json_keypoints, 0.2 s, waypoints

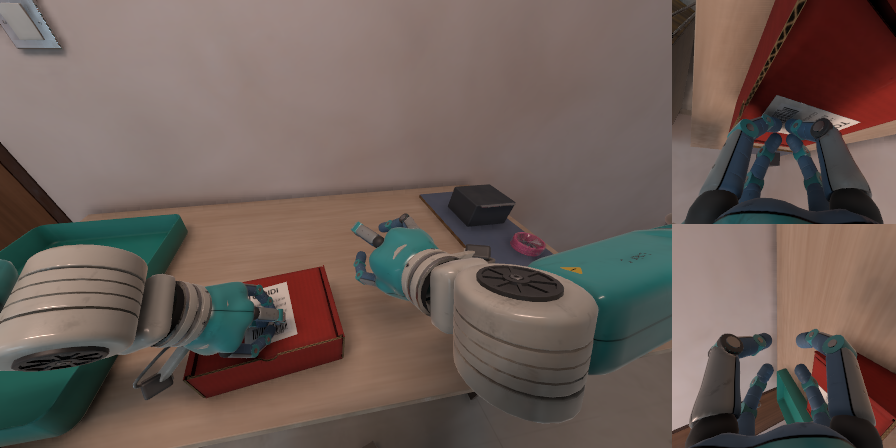R 367 -189 964, 89 -10 -43, -21 76 -62, 40, tips 0 -27 123, 27 0 123, 0 27 123, -27 0 123. L 359 -11 874, 21 -52 -83, 44 81 -40, 11, tips 0 11 123, 12 0 123, 0 -13 123, -13 0 123. Base. Head -23 38. Camera 155 -34 1199, 73 -31 -61, -39 -92 0
{"right": {"points": [259.8, -176.0, 1015.9, 373.5, -211.4, 982.4, 360.7, -165.7, 945.1], "thumb": [0.0, -26.7, 123.0], "index": [26.6, 0.0, 123.0], "middle": [0.0, 27.0, 122.9], "ring": [-26.7, 0.0, 123.2]}, "left": {"points": [334.0, 51.6, 973.7, 366.0, 1.5, 868.4, 352.7, -23.2, 880.5], "thumb": [0.0, 11.1, 122.5], "index": [12.3, 0.0, 123.2], "middle": [0.0, -12.8, 122.8], "ring": [-12.8, 0.0, 123.0]}, "base": [0.0, 0.0, 0.000], "head": [-0.406, 0.660]}

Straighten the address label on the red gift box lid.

{"right": {"points": [259.8, -176.1, 1015.8, 373.6, -211.3, 982.2, 360.8, -166.0, 945.1], "thumb": [0.0, -26.3, 122.9], "index": [26.4, 0.0, 123.0], "middle": [0.0, 27.1, 122.9], "ring": [-26.8, 0.0, 123.2]}, "left": {"points": [332.9, 52.4, 975.5, 365.2, 3.0, 869.8, 351.1, -23.1, 882.6], "thumb": [0.0, 12.4, 123.4], "index": [12.9, 0.0, 123.3], "middle": [0.0, -12.9, 122.5], "ring": [-13.1, 0.0, 122.7]}}
